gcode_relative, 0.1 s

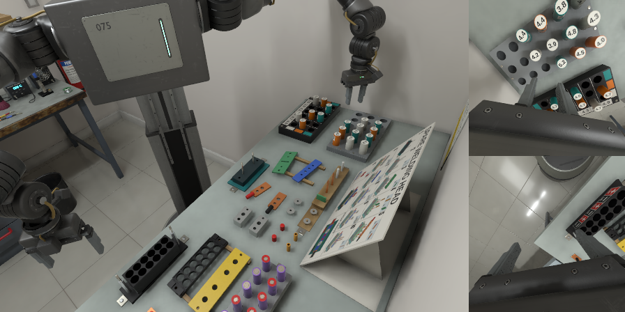R 471 -267 143, 0 0 -100, 0 100 0, 110. L 105 719 141, 0 0 -100, -13 -99 0, 38. Base. Camera 927 92 713, -76 12 -64, 25 96 -12

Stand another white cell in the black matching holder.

T2 G91 G1 X12.5 Y9.8 Z-9.5
